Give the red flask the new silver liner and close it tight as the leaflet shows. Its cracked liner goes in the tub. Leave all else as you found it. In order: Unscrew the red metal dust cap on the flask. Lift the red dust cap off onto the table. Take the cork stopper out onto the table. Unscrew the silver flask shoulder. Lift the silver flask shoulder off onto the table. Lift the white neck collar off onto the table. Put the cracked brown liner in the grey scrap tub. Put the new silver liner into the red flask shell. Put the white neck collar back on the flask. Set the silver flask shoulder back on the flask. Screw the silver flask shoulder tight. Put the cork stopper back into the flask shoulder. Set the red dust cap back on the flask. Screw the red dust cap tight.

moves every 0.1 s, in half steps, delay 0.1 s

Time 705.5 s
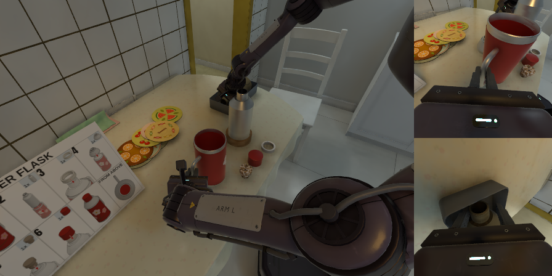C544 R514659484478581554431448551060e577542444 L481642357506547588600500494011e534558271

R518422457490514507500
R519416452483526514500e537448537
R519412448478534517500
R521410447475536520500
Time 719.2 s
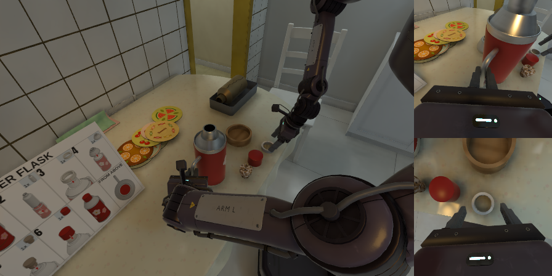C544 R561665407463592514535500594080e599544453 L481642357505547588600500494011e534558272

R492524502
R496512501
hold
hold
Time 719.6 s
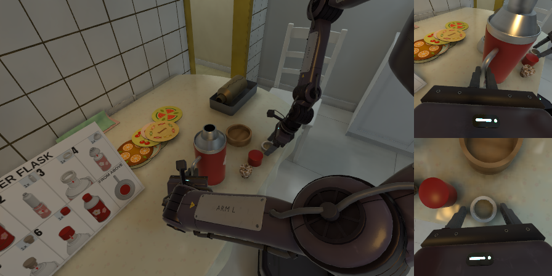C544 R558671408463592514535500594080e596547450 L481642357505547588600500494011e534558272

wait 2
R502498499500500500460
R502498499500500500460
R501500497500500500460
R501500497
hold
R502498499
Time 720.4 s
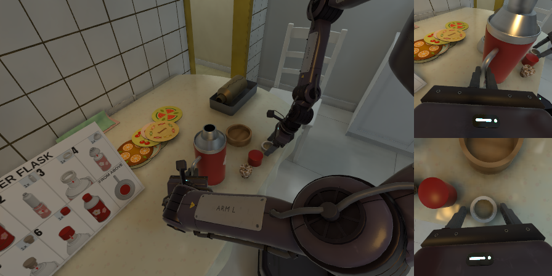C544 R558671408463592514535500594080e596547450 L481642357505547588600500494011e534558272

hold
hold
R502498499500500500460
R502498499500500500490
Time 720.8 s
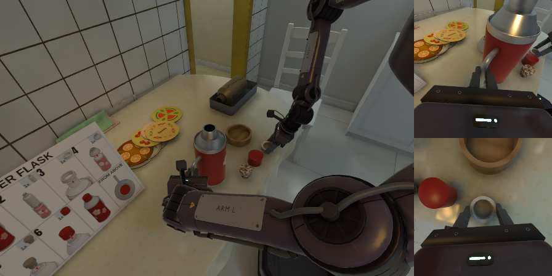C544 R558671408463592514535500594057e597547450 L481642357505547588600500494011e534558272

R499486498500500500490
R497462497500500500490
R487438492500496500500
R471422482500492500500
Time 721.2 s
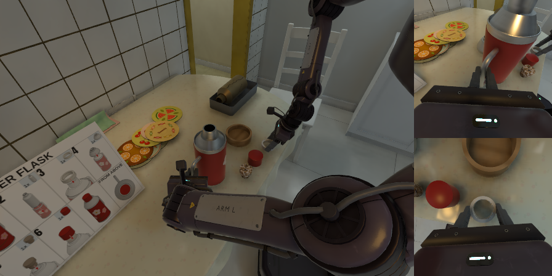C544 R557666408464592513534500594057e598545452 L481642357505547588600500494011e534558272

R459412475500490500500
R452410473500490500500
R449408472500488500500
R449410472500488500500e483474505
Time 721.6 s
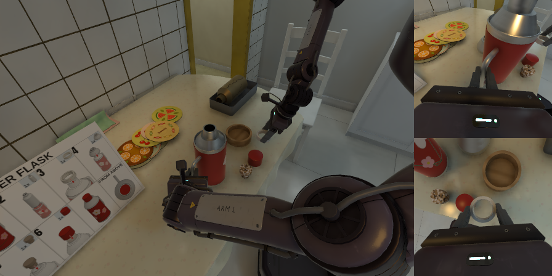C544 R548647402462592510527500596057e600537456 L481642357505547588600500494011e534558272

R451410471500490500500e471478501
R451408469500490500500
R451408471502488499500
R449410472502488499500
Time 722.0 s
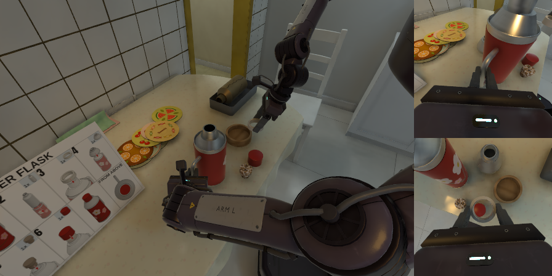C544 R536626396461592507518501598057e596531457 L481642357505547588600500494011e534558271

R449410470500490500500
R451410469499490498500
R449410470501488497500
R446412469502486499500e438462477
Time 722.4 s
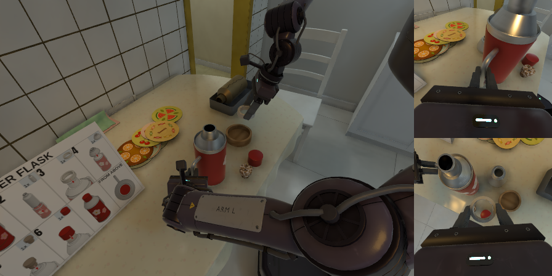C544 R525606390461592503509500600057e585528454 L481642357505547588600500494011e534558271

R441420464500486500500e435442472
R431432459500484500500e434436468
R426466456500484500500e439464460
R426514456500486500500e445496458
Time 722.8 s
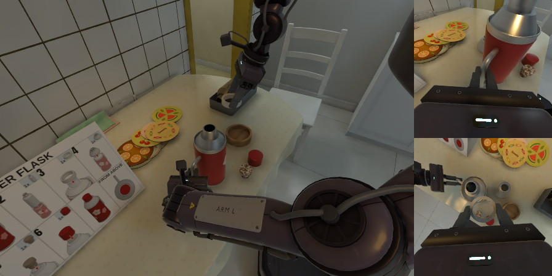C544 R510591382461592499498500600057e572517448 L481642357505547588600500494011e534558271

R434550464500488500500e456524459
R447564470499488503500e472546465
R466562479499492503500
R484550490
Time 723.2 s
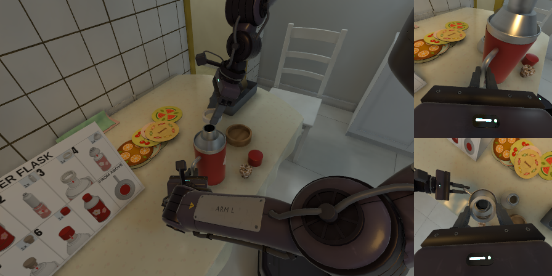C544 R497602374462592496489500599057e562520440 L481643357506547588600500494011e534558272

R497530497
R504514499
hold
hold
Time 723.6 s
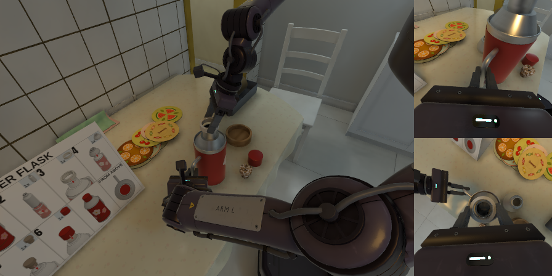C544 R495607374461592495488500599057e561524438 L481642357505547588600500494011e534558272

R502498499
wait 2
R504508499
R504520499
R503526501
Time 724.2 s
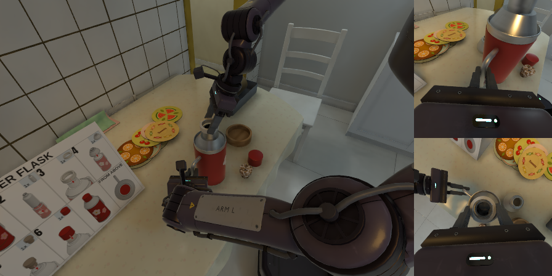C544 R495609373461592495488500599057e561524438 L481642357505547588600500494011e534558272

R503526501
R504526499
R504524499
R502514499
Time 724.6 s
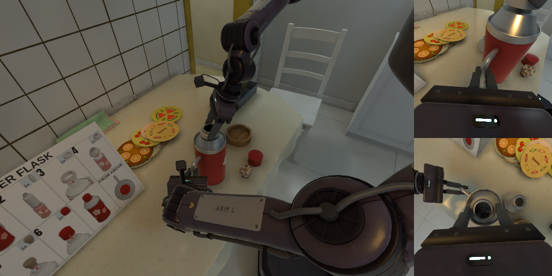C544 R495615374461592495488500599057e562527437 L481642357505547588600500494011e534558272

R502502499
hold
hold
R502500499500500500519
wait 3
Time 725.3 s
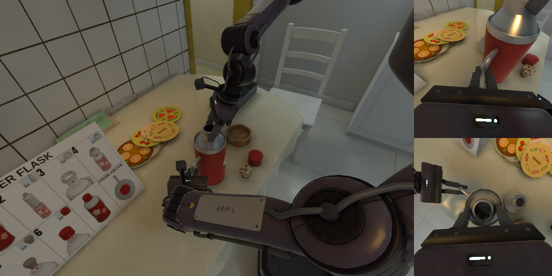C544 R495616374461592496488500599057e562528437 L481642356505547588600500494011e534558272

hold
hold
R504494501
R510476505
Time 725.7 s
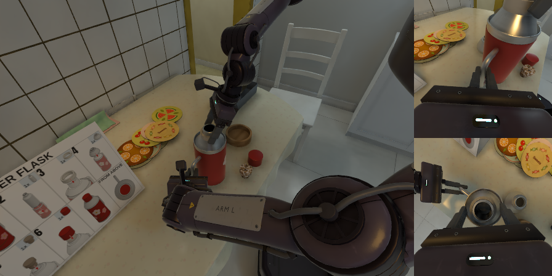C544 R495616374461592495488500599076e562528437 L481642357506547588600500494011e534558272

R514454512
R507440537500504494500
R499438563500510485500
R490450581498514482500
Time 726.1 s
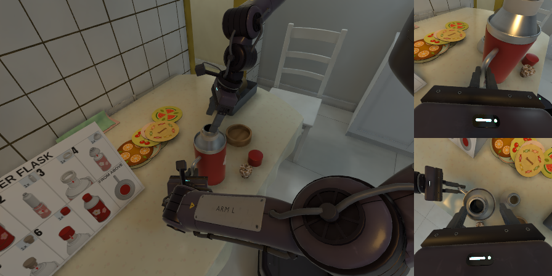C544 R496606379464593496491500600076e564524440 L481642357505547588600500494011e534558272

R486476590498516480500
R487518586500518479500
R489554573499518477500
R494580561500518479500
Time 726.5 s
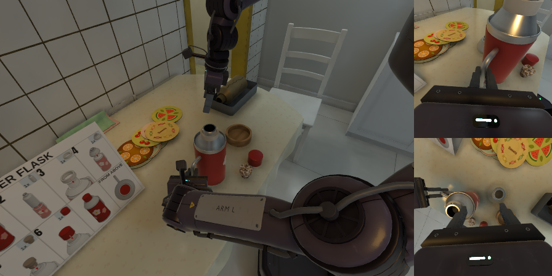C544 R493605398478598499503502600076e566520443 L481642357505547588600500494011e534558272

R495588550500516481500
R497592545501514483500
R497590543500512485500
R499590538500512487500
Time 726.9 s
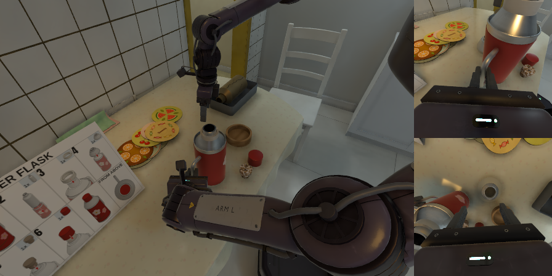C544 R491625409493600500515501599076e561527436 L481642357506547588600500494011e534558272

R499584532501510489500
R500568519500506494500
R502546506
R504522501
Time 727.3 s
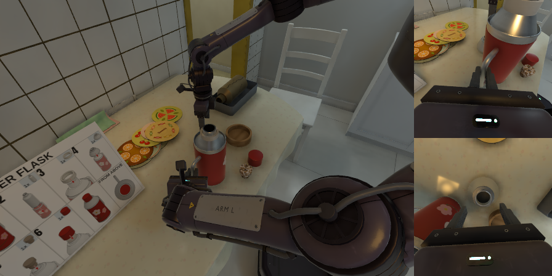C544 R490643415501600499521500598076e555536424 L481643357506547588600500494011e534558272

hold
hold
hold
hold
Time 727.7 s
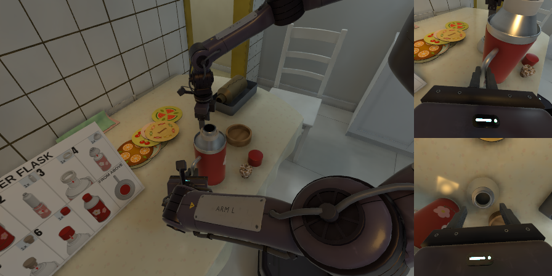C544 R491644415500600500521500598076e555538423 L481642356505547588600500494011e534558272

hold
hold
R506496498
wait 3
R504522499
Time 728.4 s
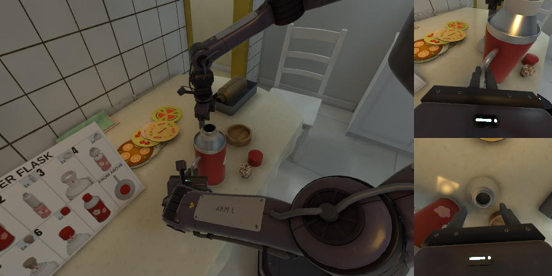C544 R491644415500600500521500598076e555537423 L481642357505547588600500494011e534558272

R504546499
R506550498
R504544499501502502500
R506536498e489532430
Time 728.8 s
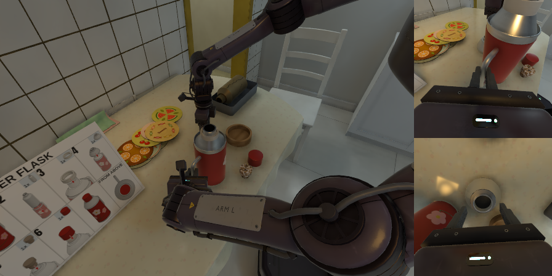C544 R491652415501600500521500598076e554542416 L481642357506547588600500494011e534558272

R506526498e489528424
R506510498e493518444
Re497506476
hold
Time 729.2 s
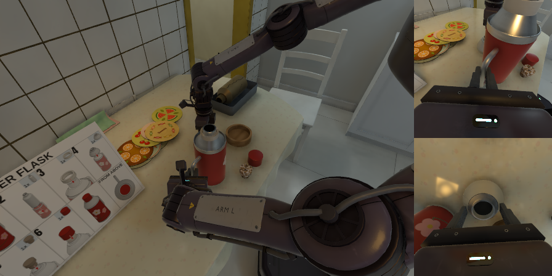C544 R490659415500600500522500598076e552548403 L481642356505547588600500494011e534558271

hold
hold
hold
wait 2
R508494498500500500460
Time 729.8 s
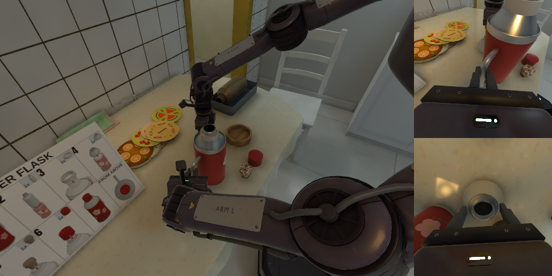C544 R490659415500600500522500598076e552548403 L481642356505547588600500494011e534558272

R508494498500500500460
R510494497500500500460e501500502
Re500498508
hold
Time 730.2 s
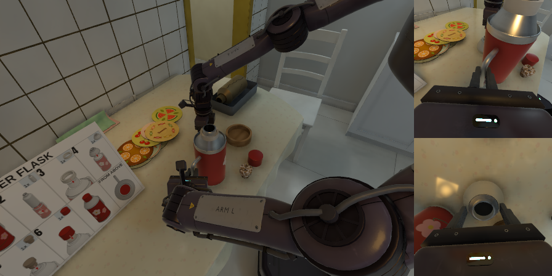C544 R490659415500600500522500598075e552548402 L481642356505547588600500494011e534558271

R510494499500500500460
R510494499500500500490
R510494499501500502490
R514486498500500500490
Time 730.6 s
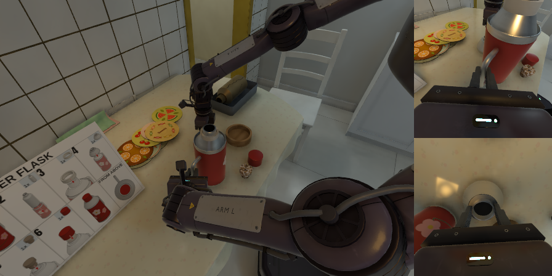C544 R490659415500600500522500598051e552548402 L481642356505547588600500494011e534558271

R510462499
R505432496500486500500
R508410491500462500500
R510400486500444500500
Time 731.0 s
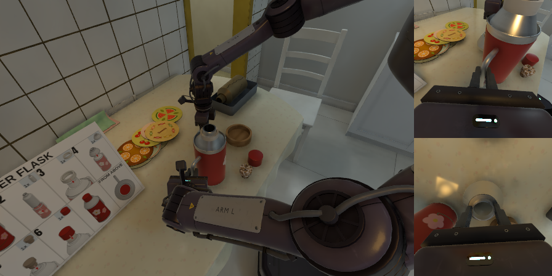C544 R490652415500600500518500598051e553541417 L481643356505547588600500494011e534558271

R508398485500438500500
R505398484499436498500
R505396482499434498500
R505396484499434498500
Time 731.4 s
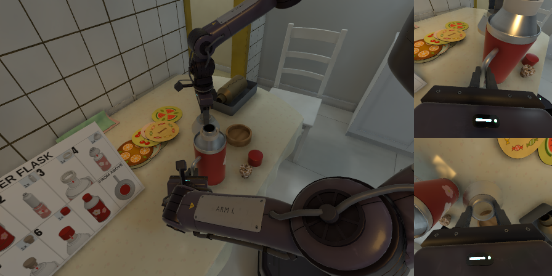C544 R491630413499600500474499596051e556526430 L481642357505547588600500494011e534558271

R505396484499434498500
R507398481499430498500
R506400477500424500500e497424497
R508406470500424500500e494426487
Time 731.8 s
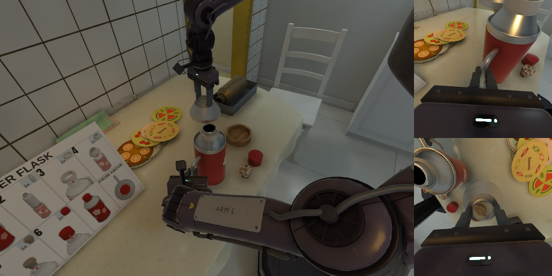C544 R491608409500600500429500571051e557512434 L481642357505547588600500494011e534558271

R507414462500426500500e492440482
R510430445499430498500e489444472
R512448425499434498500e481448458
R514472410500434500500e477466455
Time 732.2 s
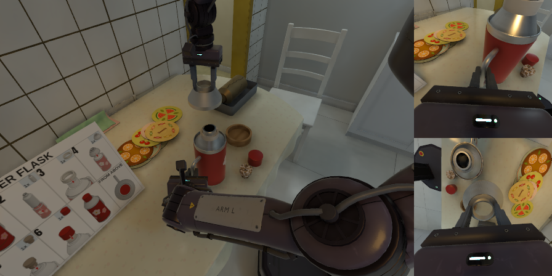C544 R493589401500600500402500521051e557496432 L481642357505547588600500494011e534558271

R516496403500432500500
R515520407500436500500
R512540419500442500500
R510556445500458500500
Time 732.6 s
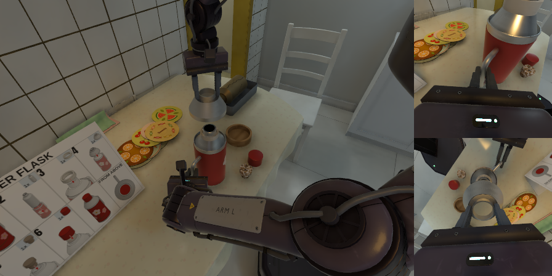C544 R495588381500600500404500471051e552492423 L481642356505547588600500494011e534558271

R506562473500480500500
R504558492
R504548501
R505532503
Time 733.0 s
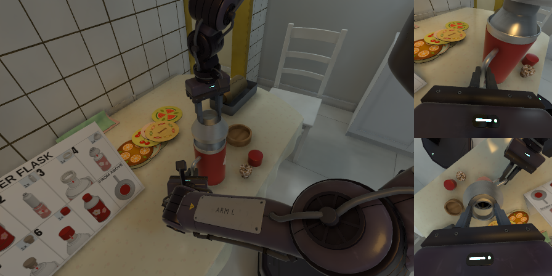C544 R496601373501600500412501453051e547498416 L481643356505547588600500494011e534558271

R503514501
hold
hold
hold
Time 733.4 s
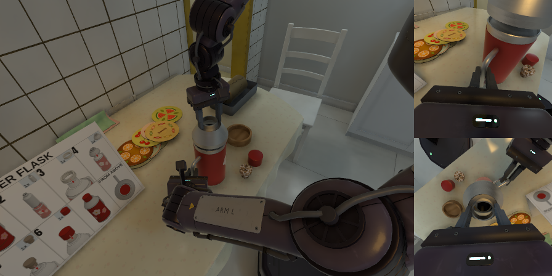C544 R496606373500600500412500453051e547500416 L481642356505547588600500494011e534558271

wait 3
R503498501
hold
hold
R504498501
hold
R503500501
R502510499
R502522499499500503500
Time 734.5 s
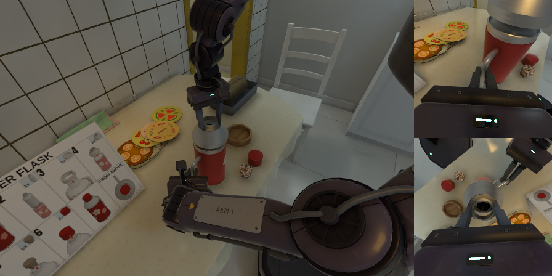C544 R496606374500600500412500453051e547500416 L481642356505547588600500494011e534558271

R502524499
R503520501
R503510501
hold
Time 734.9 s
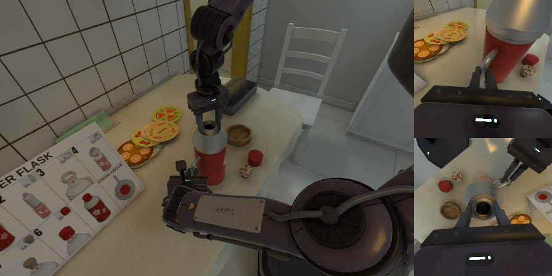C544 R496611373499600500412499453051e546503416 L481642356505547588600500494011e534558271

hold
R503500501500548500500
R502500499500596500500
R503500501500612500500
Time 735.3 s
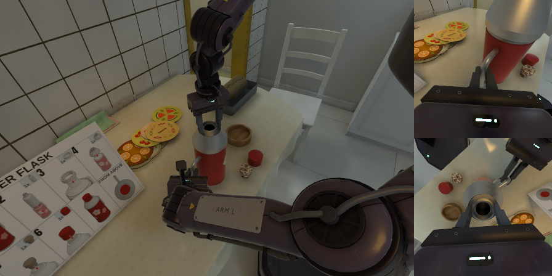C544 R496611373500600500406499466051e546505416 L481642356505547588600500494011e534558271

R503500501500612500500
R503500501500614500500
R503500501500614500500
R503500501500614500500e502524499
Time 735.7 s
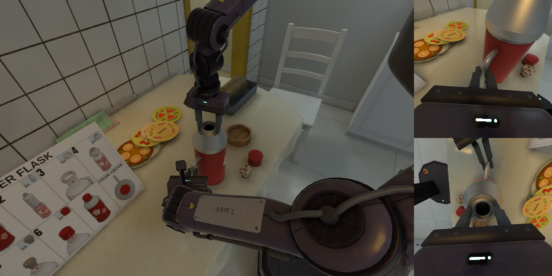C544 R495611373500600500413499549051e547512418 L481642357505547588600500494011e534558271

R503500503500612500500e499512496
R503500503500612500500e498498494
R505500503500614500500e496500493
R504500501500614500500e496502493
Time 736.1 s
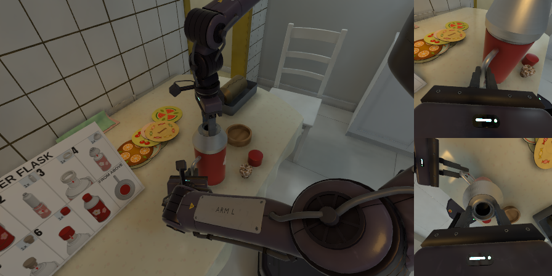C544 R495611374500600500480500598051e547514419 L481642357505547588600500494011e534558271

R505500503500612500500e496502493
R505500503500612500500e496504495
R505500503500614500500e496504495
R504500501500614500500e499510496
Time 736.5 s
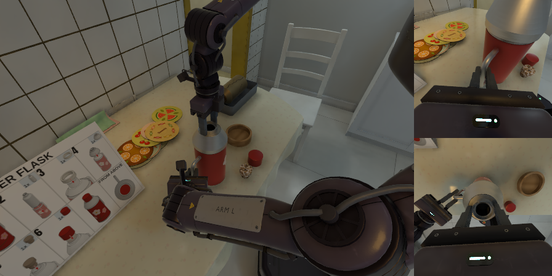C544 R495611374500600500562500579051e547514419 L481642357505547588600500494011e534558271

R504500501500612500500e496502493
R505498503500612500500e493496492
R506498500500614500500e496502495
R506498500500614500500e496500495
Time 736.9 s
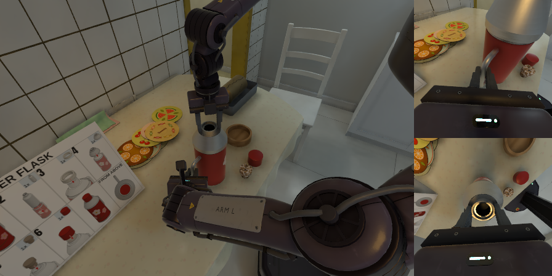C544 R496611374500600500600500505051e548514419 L481642357505547588600500494011e534558271

R504498501500604500500
R504496501499564498500
R504496501499524498500
hold
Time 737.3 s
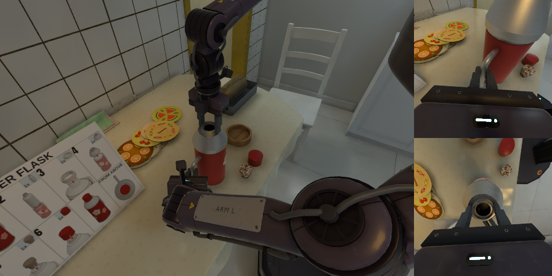C544 R496611374500600500579500439051e548515420 L481642357505547588600500494011e534558272

R504496499500500500500
hold
R504498501500500500524
hold
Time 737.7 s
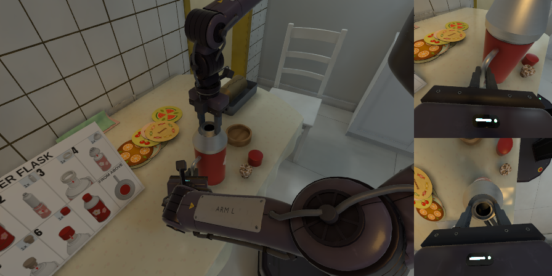C544 R496611374500600500578500437051e548516420 L481642357505547588600500494011e534558271

hold
hold
hold
hold
R502498499500492500500e495494491
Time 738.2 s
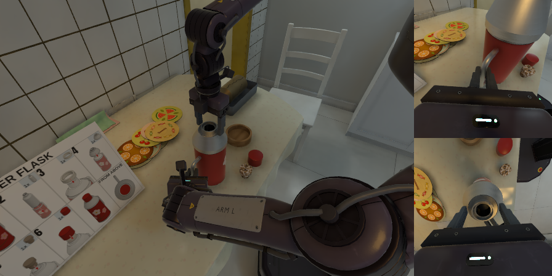C544 R496611374500600500578500437075e548516420 L481643356505547588600500494011e534558271

R502498499500452500500e492484488
R501496497500410500500
R502496499500390500500
R500498500500386500500e490472482
